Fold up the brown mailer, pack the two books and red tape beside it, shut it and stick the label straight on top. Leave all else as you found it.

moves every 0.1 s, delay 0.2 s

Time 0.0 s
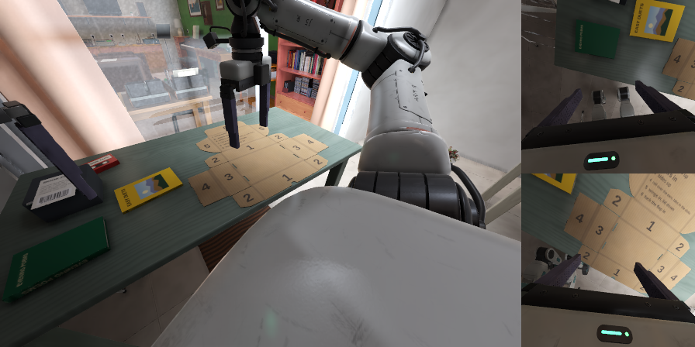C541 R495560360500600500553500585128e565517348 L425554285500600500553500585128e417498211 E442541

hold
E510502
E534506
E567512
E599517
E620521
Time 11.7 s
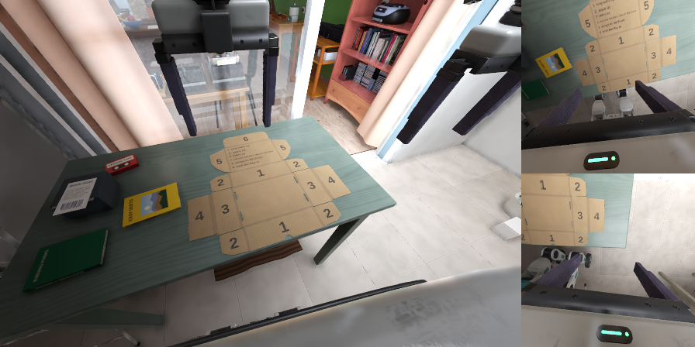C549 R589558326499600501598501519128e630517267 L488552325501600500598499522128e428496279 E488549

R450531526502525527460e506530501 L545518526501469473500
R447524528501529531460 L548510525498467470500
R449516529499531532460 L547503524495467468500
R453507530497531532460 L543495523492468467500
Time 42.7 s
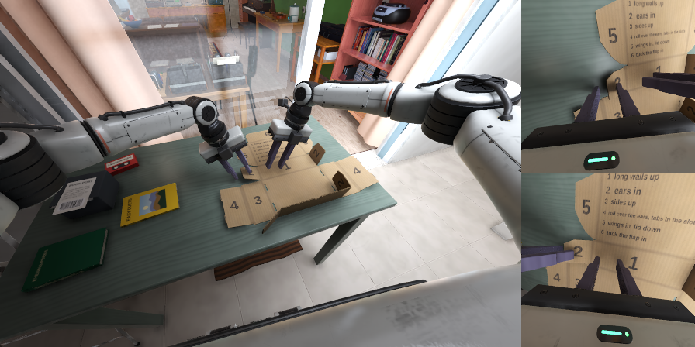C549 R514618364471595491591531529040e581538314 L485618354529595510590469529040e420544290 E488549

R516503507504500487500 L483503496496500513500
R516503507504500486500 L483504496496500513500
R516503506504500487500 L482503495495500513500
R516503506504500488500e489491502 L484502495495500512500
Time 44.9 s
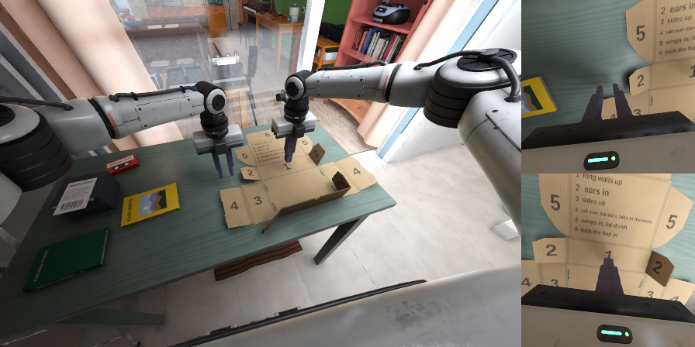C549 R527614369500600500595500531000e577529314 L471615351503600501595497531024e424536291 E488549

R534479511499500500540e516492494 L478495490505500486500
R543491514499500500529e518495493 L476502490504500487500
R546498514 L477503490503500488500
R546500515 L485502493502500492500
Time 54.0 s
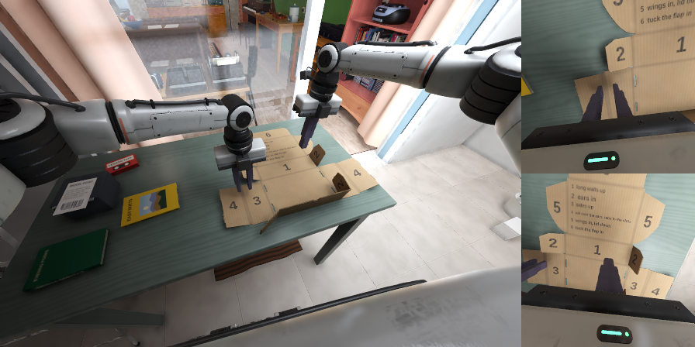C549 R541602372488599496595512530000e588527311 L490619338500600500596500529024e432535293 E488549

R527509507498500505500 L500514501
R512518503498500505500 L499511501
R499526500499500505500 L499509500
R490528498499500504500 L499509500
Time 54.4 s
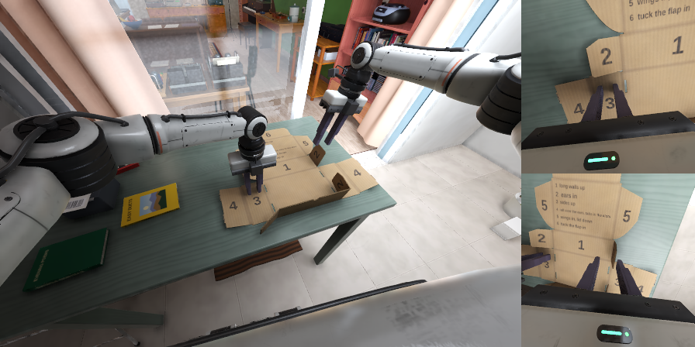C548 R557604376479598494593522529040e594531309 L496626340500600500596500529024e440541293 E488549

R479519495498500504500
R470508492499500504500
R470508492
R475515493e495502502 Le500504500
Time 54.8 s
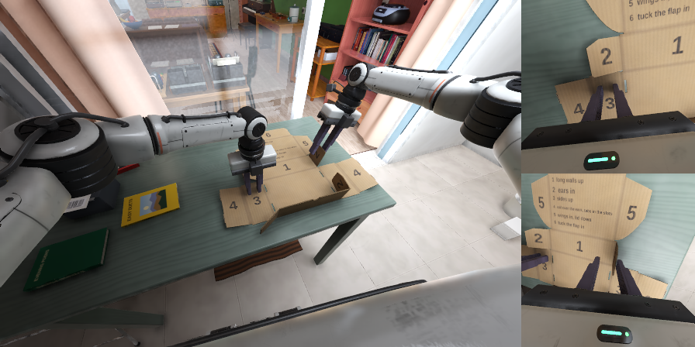C548 R553614375472596491591529528040e593537310 L496627340500600500596500529024e440541294 E488549

R481522495e493504503
R487524497499500500500
R494516498
R500503500
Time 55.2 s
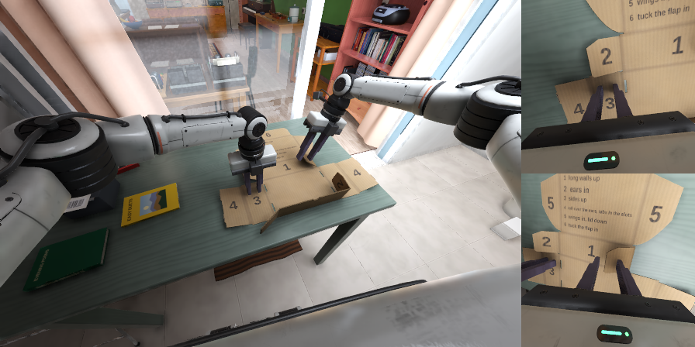C548 R542619372471595492591530528040e592538311 L496626341500600500596500529024e440541294 E488549

R507485503
R513473505
R516480507502500495500
R516496507503500489500
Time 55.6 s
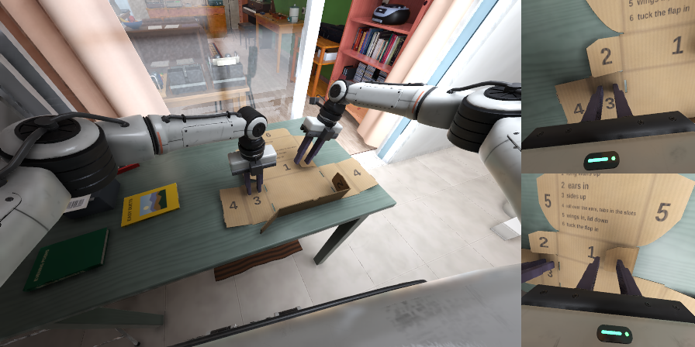C548 R541620371471595491591531528040e591539311 L496626340500600500596500529024e440541294 E488549

R516503508504500487500
R517504508504500487500
R517504507504500487500
R515504507504500487500e492490502
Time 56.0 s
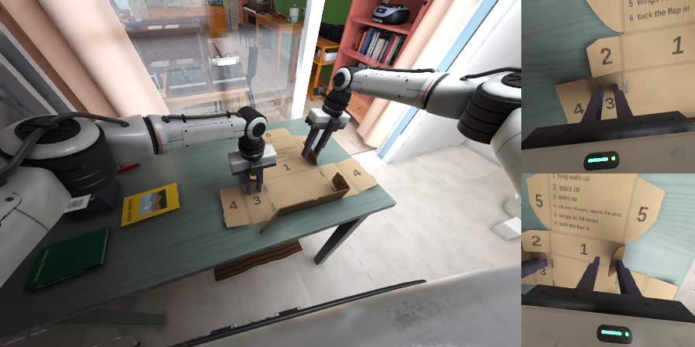C548 R549616374483598495594518529040e592535311 L496626341500600500596500529024e440541294 E488549

R509502505502500492500
hold
R501501501
R500501501500500500460
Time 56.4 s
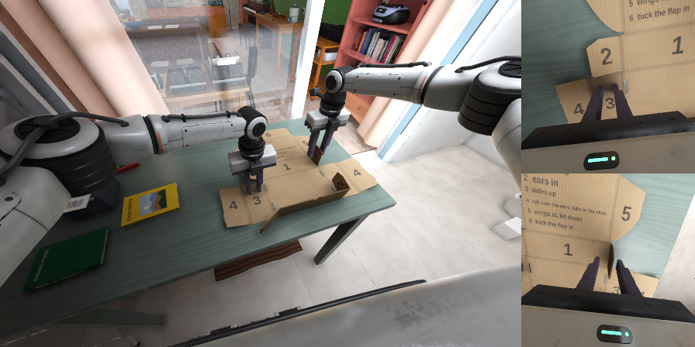C548 R555616376500600500596500529040e589531312 L496626341500600500596500529024e440541294 E488549

hold
hold
hold
hold
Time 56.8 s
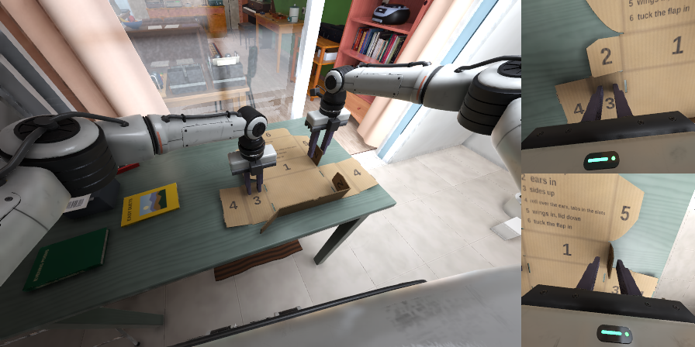C548 R555616376500600500596500529024e589531312 L496626341500600500596500529024e440541294 E488549

hold
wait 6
R499503501
hold
hold
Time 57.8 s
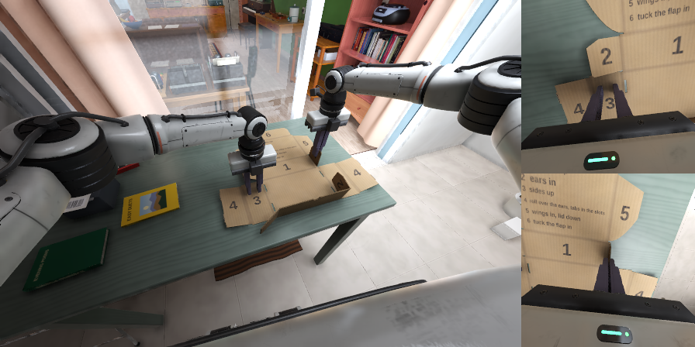C548 R555616376500600500596500529002e589531312 L496626341500600500596500529024e440541294 E488549

L495487499500501500516
R497503500 L490466498
R488503496 L480460500501500496500e468475496
R477503492 L470470501502500492500e451481490
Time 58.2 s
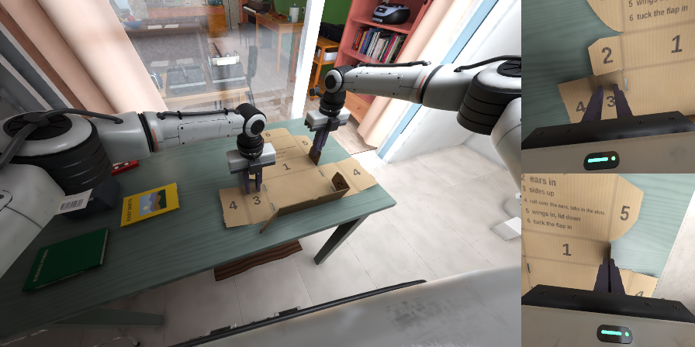C549 R554616376500600500596500529002e589531311 L494622340500600500596500529024e438540293 E488549

R471503491 L462483505503500490500e446494487
R471503491 L460492508503500490500e449503484
R472503491 L460498509502500490500e456505483
R471503491 L460500510502500490500
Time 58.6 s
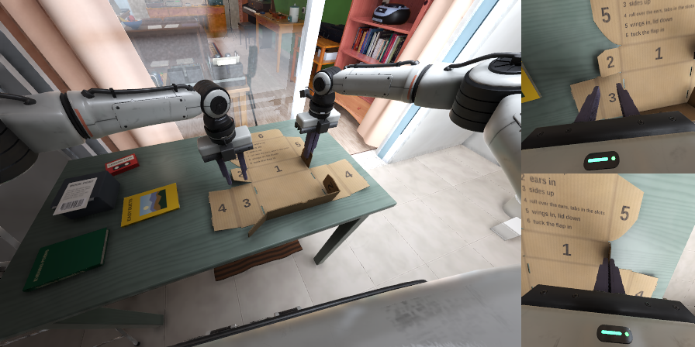C549 R543617373500600500596500529002e584530313 L479611342514599505595486528040e415533288 E488549

R470503491 L459501511503500490500
R473503491 L461501509503500491500
R483503494 L476500506
L493500502500500498500
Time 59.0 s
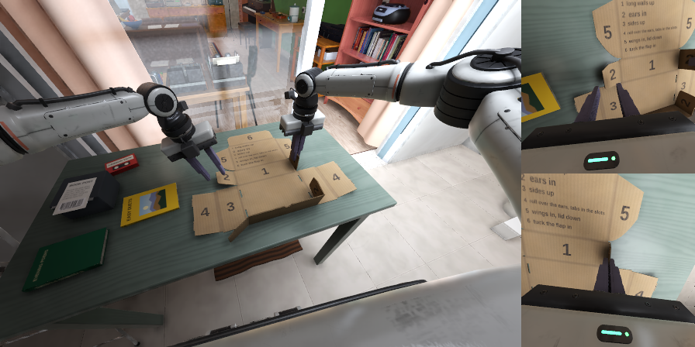C549 R532616370500600500596500529002e580530314 L463610346527596508592472528040e402536282 E488549

hold
hold
hold
L503518502
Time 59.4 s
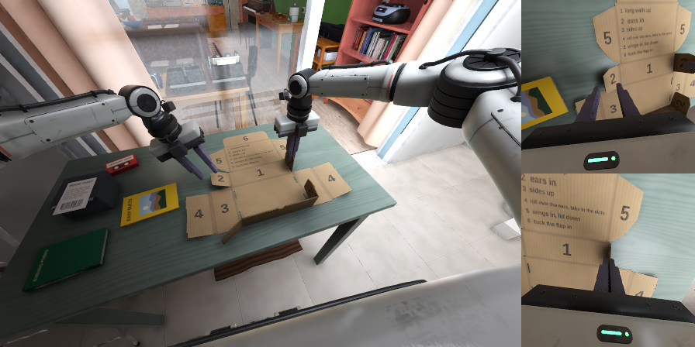C549 R529616369500600500596500530002e578530315 L459610347530595509591469527040e397538279 E488549

L508534504
L512531505500499500500e512512508
L515515506
L515500506
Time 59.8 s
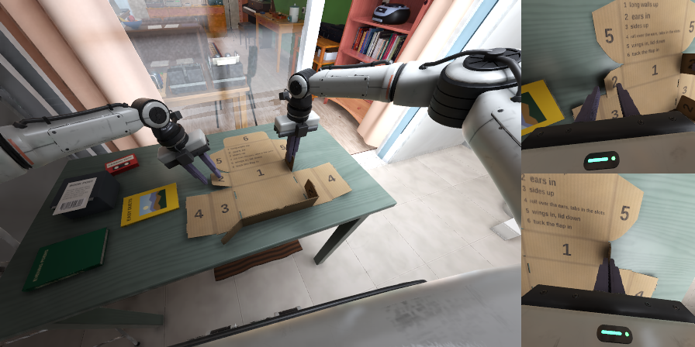C549 R529616369500600500596500530002e578530315 L462620348530595509591469528040e400542281 E488549

L515491505
L518485506
L522484507
L525486508
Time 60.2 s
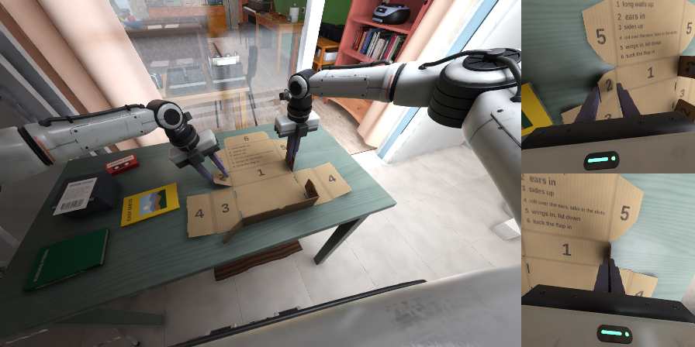C548 R529616369501600500596499529002e578530315 L469618350530595509591469528040e405541284 E488549

L527489509
L523496507500500500500
L518503506
L518510506
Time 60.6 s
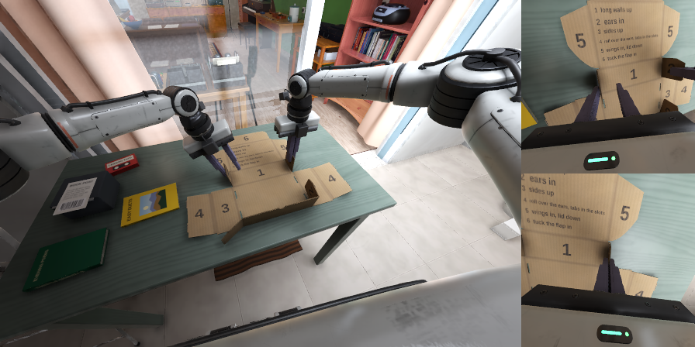C549 R529616369500600500596500529002e578530315 L478613353530595509591469528040e412540287 E488549

L520517507e520508506
L517522506e520509506
L511522504
L505515502
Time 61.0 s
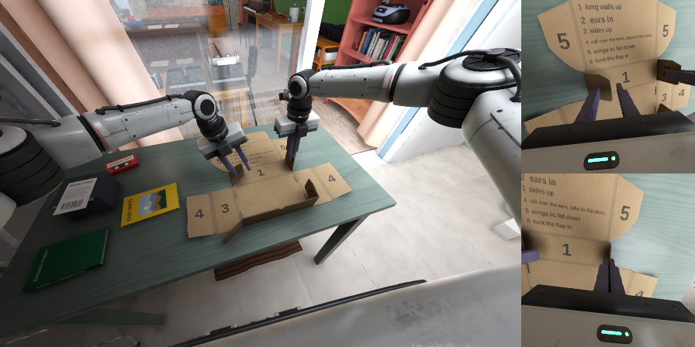C549 R529617369500600500596500529002e578530315 L487620356530595509591469528039e422543291 E488549

L500503500
L493485498
L487473496500500501500
L483479496498500505500
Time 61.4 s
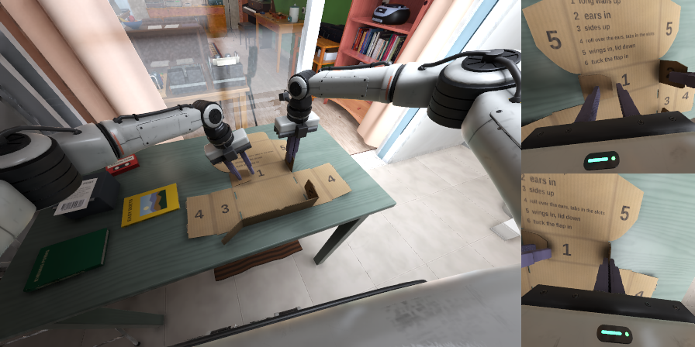C549 R529617369500600500596500530002e578530315 L488622356530595509591469528040e424545291 E488549

L483494496496500510500
L484503496496500513500
L483504497496500514500
L483504496495500513500
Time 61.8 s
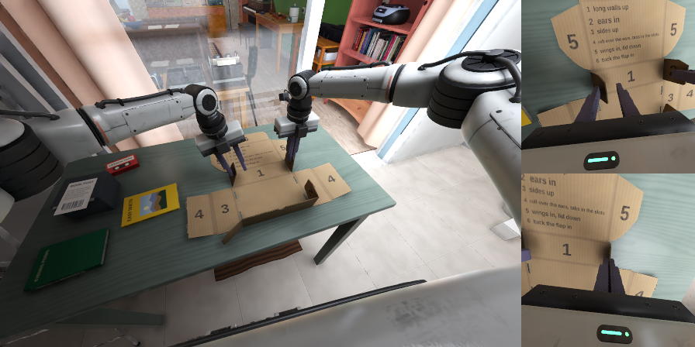C549 R529617369500600500596500530002e578530315 L480616354517598506594482529040e423539291 E488549

L484503496496500512500
L490502498498500508500
hold
hold
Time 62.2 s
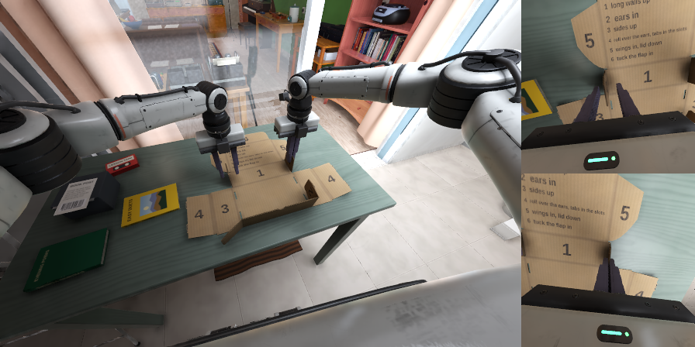C549 R529617369500600500596500530002e578530315 L474617352501600500596499530040e429538292 E488549

L500500500500500500484
L500500500
hold
hold
hold
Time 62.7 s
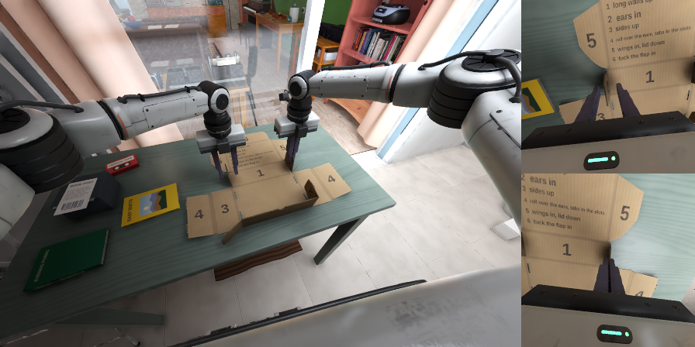C549 R529617369500600500596500530002e578530315 L474617352500600500596500530040e430538292 E488549

hold
hold
hold
R502501499507500502500 L501495497e499492500
R502499497515500504500 L502490493
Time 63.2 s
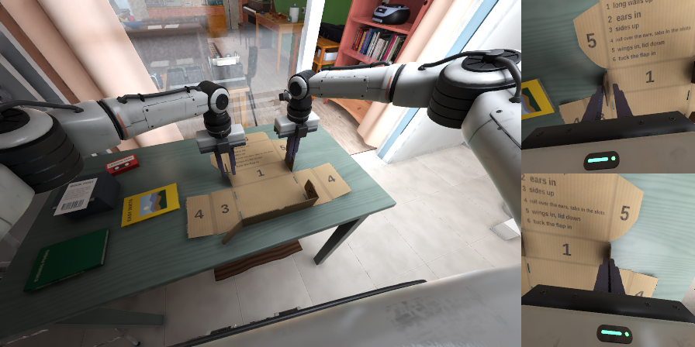C549 R529617369500600500596500530002e578530315 L474617352500600500596500530024e430538292 E488549

R503499494518500506500 L504490490
R503499493517500506500e534489485 L504495490
R503500493517500506500e530491485 L503498491
R503500493518500506500 L503499490
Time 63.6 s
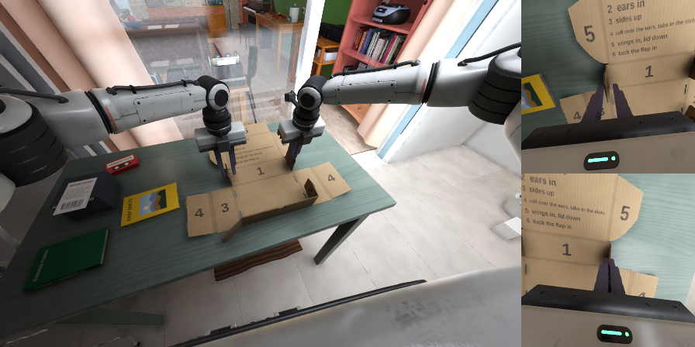C548 R530615367494598521596499529002e589526311 L475613349500600501596500529024e428534292 E488549

R503501492518500506500 L504500490
R503502491517499506500e529514485 L503501490
R503502491517499506500e528522485 L503502491
R503502492517500506500 L503503490498500500500
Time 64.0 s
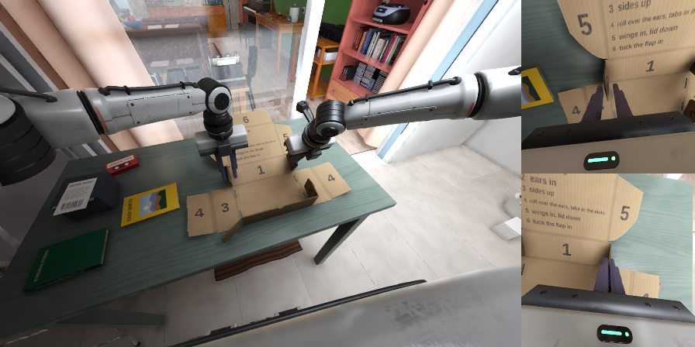C549 R531614364485586549596499530002e604526303 L476613344500600501596500530024e424532291 E488549

R503503493517500506500 L505508486493500498500
R502503493516500506500 L506513483489500496500
R501502495510500504500 L504510489491500497500
R501502498
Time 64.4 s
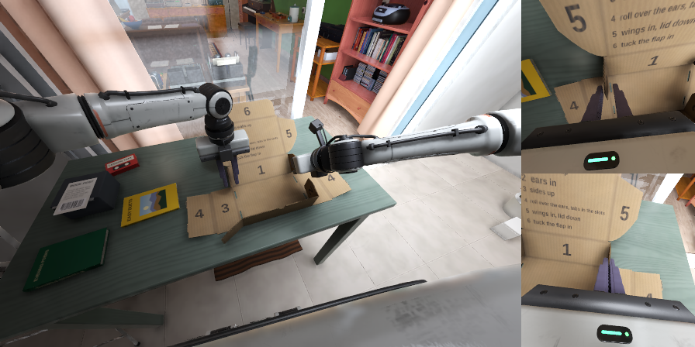C549 R532614360479569569596500530002e613536297 L478616338503600492595500530024e424535291 E488549

hold
L500501500500500500476
L500501500
hold
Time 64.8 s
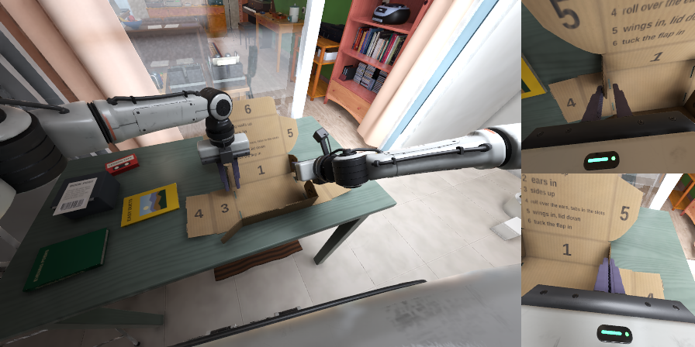C549 R532614360478567571595500530002e613537296 L479617337504599488596500530024e425537292 E488549

hold
hold
hold
hold
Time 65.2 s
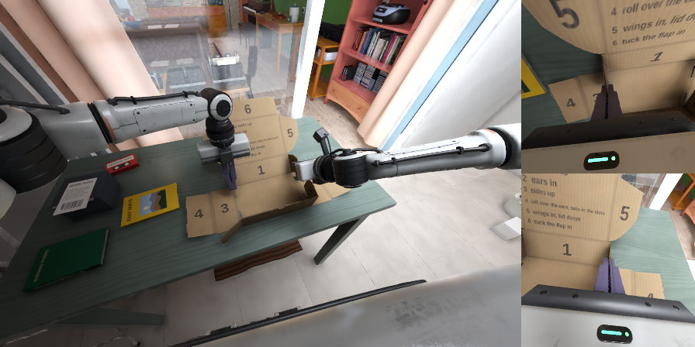C549 R532614360478567571595500530002e613537296 L479617337504599488596500529002e425537291 E488549

hold
R501502500500500500518
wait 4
L500500500
R501496497
R503490490
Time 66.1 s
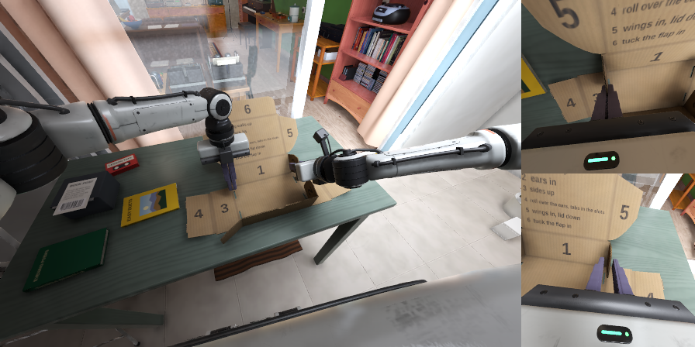C549 R532614360478567570595500530020e613538296 L478617337504599488596500530002e425537291 E488549

R507481481
R510473471
R519473473497501498480 L500502499505500502500
R532481484490501496500e524486468 L500504497512500505500
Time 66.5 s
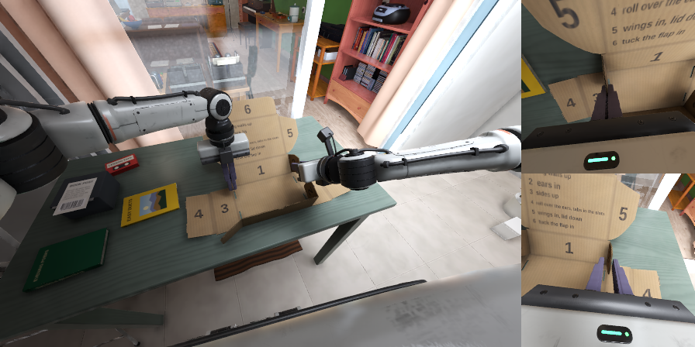C549 R533610355478567571595500530020e617536293 L479617337504599488596500530002e425537291 E488549

R540489494485500495500 L501505496518500506500
R542493498483500495500 L501506495519500506500
R541497505483500495500 L502507495518501506500
R539501512483500494500 L501507496518501507500
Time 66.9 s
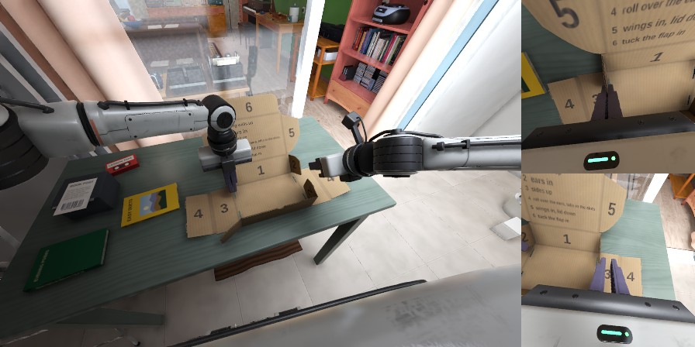C549 R546601347481576562596500530001e627532279 L479619336499600503595500530002e421533290 E488549

R536506518482500494500 L501508497518500507500e508489501
R534508523482500494500 L501508497517500507500e514492503
R533510524483500494500 L501508498518500507500
R531511522483500494500e478489529 L500508498518500507500
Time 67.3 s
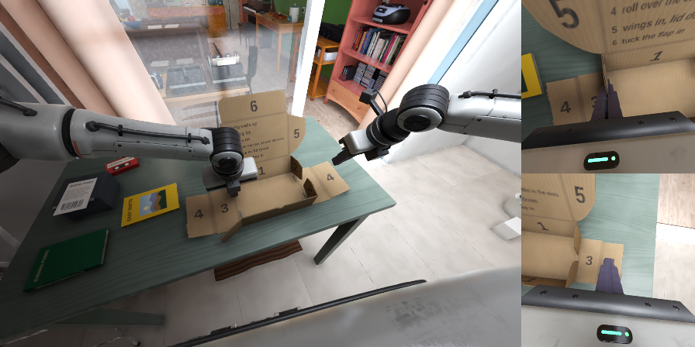C549 R565602353488592536596500530000e626529279 L479622334490594534596499529002e422528290 E488549

R524519518486500495500e478493527 L500508498514500505500
R514533513492500497500e484504520 L500509500507500503500
R506545506e489511515 L500509501503500501500
R499550502e492513511 L499509501
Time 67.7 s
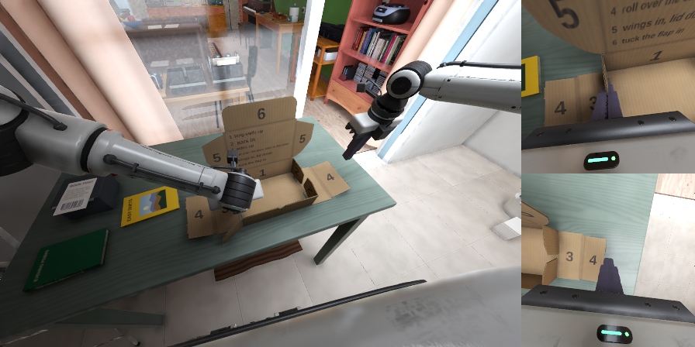C549 R576609362495599514595501530000e618527290 L480625333484583553596500529002e427529291 E488549

R497540500
R499519500
hold
R500500501
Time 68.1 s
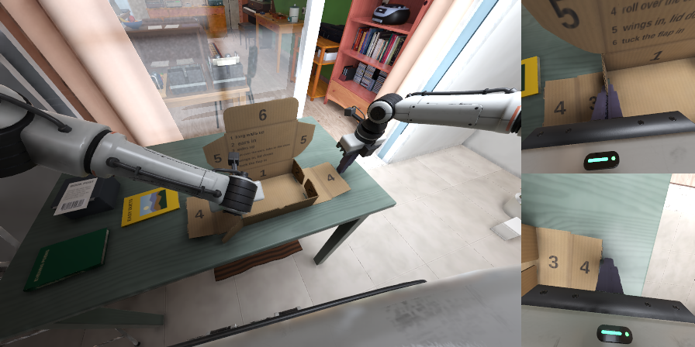C548 R576627362496599513595500530000e616532294 L480625333484583553596500529002e427529292 E488549

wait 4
R500500501
hold
hold
R494501502
R488500503499499500500
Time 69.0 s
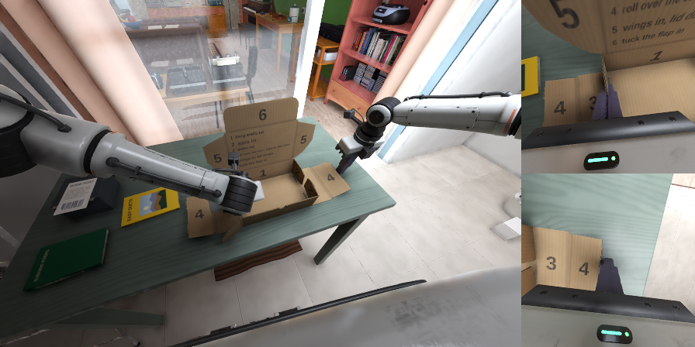C548 R576626362496599514595500530000e616532294 L480625333484583553596500529002e427529292 E488549

R488494502
R489486499500499501500
R484481495499498505500
R478482493496498510500
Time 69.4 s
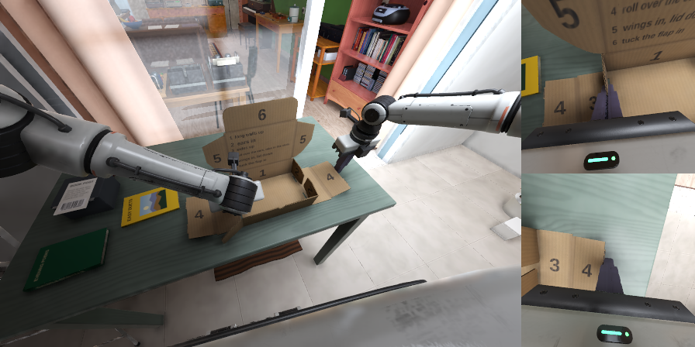C548 R573624363496599513595500530000e614531295 L480625333484583553596500530002e427529292 E488549

R471488490495497513500
R465495488494497515500
R459504485494497513500e496505505
R459509486496498510500e494502506
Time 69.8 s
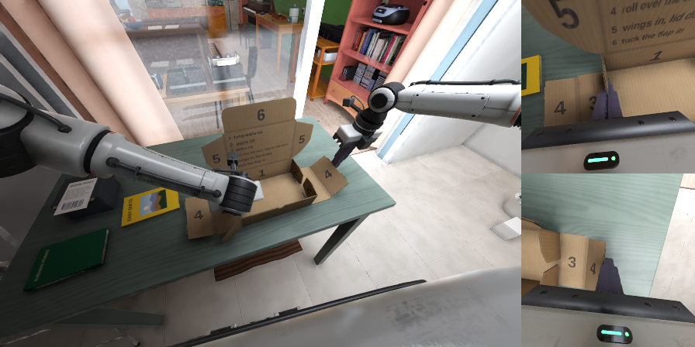C548 R566617362484598511594512532000e616530294 L479625333484583553595500530002e427529292 E488549

R473523489497498505500
R484533492498498503500
R498539495500499497500
R501504504499500500500 L501503504499500500500
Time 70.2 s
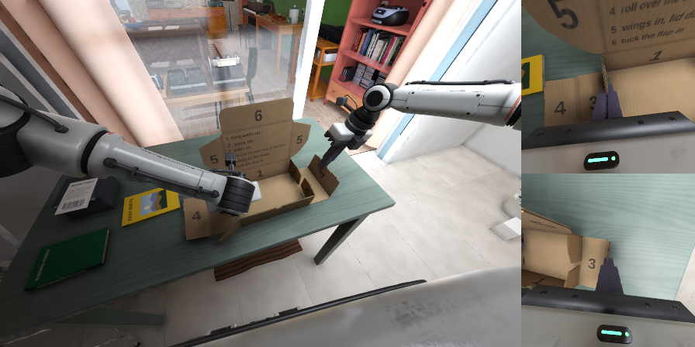C548 R554615359472596507591524533000e614531297 L478625333482583553595500531002e427529293 E488549

R502505504
hold
hold
hold
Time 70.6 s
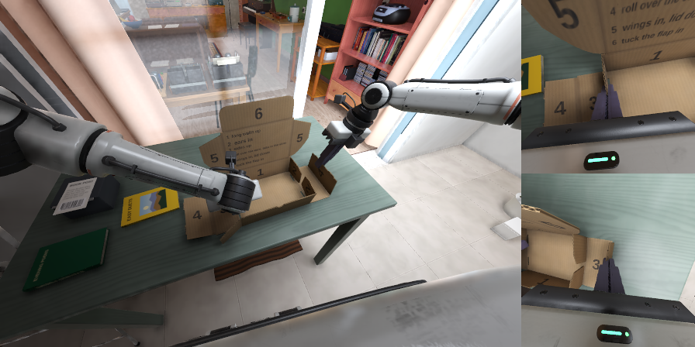C549 R553614359472596507591525533001e614531295 L478624333483583552595500531002e425528291 E488549

R498504499
R498504499499499501520
L501506500
R499503499 L499509500
